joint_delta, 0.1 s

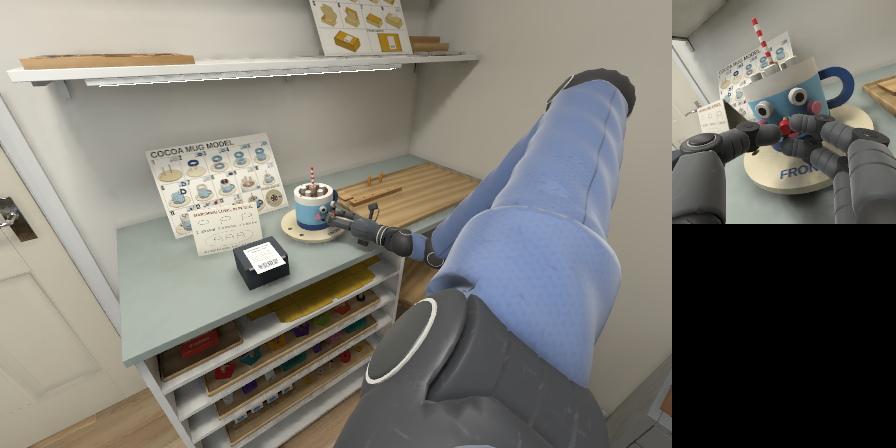R joints 29 111 -94 119 64 -10 -162, 527 -790 73, 99 -13 -3, -13 -89 -44, 2, tips 0 -14 159, 15 15 160, -15 7 159. Torso joints 623. Base. Head -60 32. Camera 97 -87 561, 43 -73 -53, -86 -51 0

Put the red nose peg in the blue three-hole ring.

R500503507508486481499498t500503498i500496498m500500500 B500500500
